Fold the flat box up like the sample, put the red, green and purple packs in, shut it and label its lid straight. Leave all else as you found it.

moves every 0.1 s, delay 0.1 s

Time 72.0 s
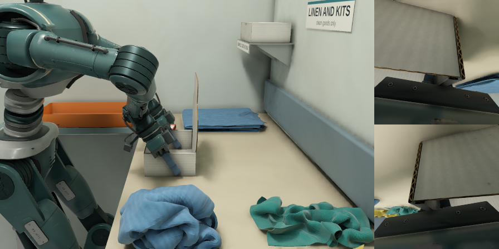C517 R493608497555583494496509599013e473524436 L492608555556583507499493600012e453543623

hold
hold
hold
R500508499498500498512 L502514502504498499510
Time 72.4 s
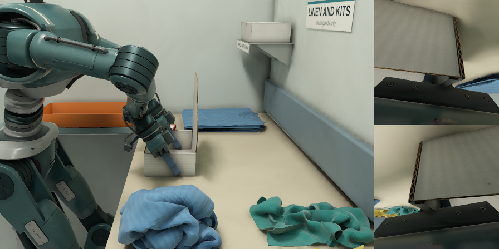C517 R493608497555583494496509599013e473524436 L492608555556583507499493600012e453543623

R500502499498500499500 L502512502
R495489500501501503500
R490473502504503506500 L503510501
R485460501504503510500
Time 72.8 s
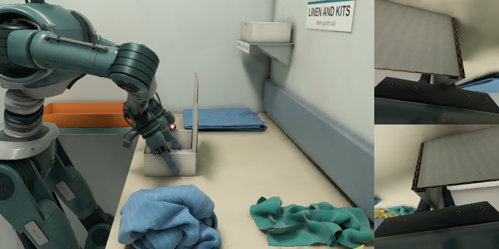C517 R491605497551586495496508600025e473523435 L492609556554583509499491600022e453543623

R483457497503503513540 L503511500501499498491
R487469482509509517540
R493483466516516520540
R497490457521521522500 L503511502502498498497
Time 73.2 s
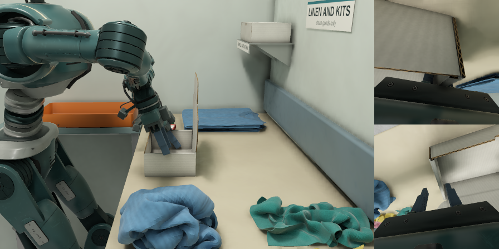C517 R485590492532595500506498600048e469512425 L492608555555583508499491600013e453543622

R499490458522522522500
R504489464521522521500 L503511502502498498494
R512490471521521521500 L503511502502498498494
R526491480521522522500
